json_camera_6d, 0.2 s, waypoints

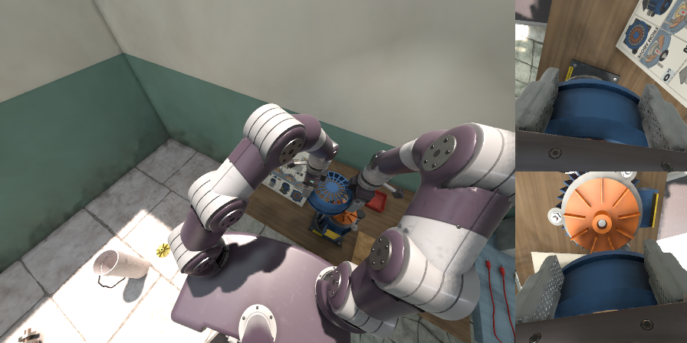R 364 106 665, 1 58 82, -36 76 -53, 81. L 203 57 702, 1 56 83, 35 -78 53, 81. Base. Camera 914, 0 -57 -82
{"right": {"position": [0.364, 0.106, 0.665], "rotation": [0.931, 0.292, -0.218, -0.365, 0.764, -0.532], "gripper": 0.081}, "left": {"position": [0.203, 0.057, 0.702], "rotation": [-0.938, -0.280, 0.205, 0.347, -0.776, 0.526], "gripper": 0.081}, "base": [0.000, 0.000, 0.000]}

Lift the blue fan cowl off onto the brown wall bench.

{"right": {"position": [0.314, 0.083, 0.671], "rotation": [0.932, 0.298, -0.208, -0.363, 0.768, -0.528], "gripper": 0.080}, "left": {"position": [0.165, 0.037, 0.704], "rotation": [-0.934, -0.291, 0.208, 0.358, -0.771, 0.527], "gripper": 0.080}, "base": [0.000, 0.000, 0.001]}
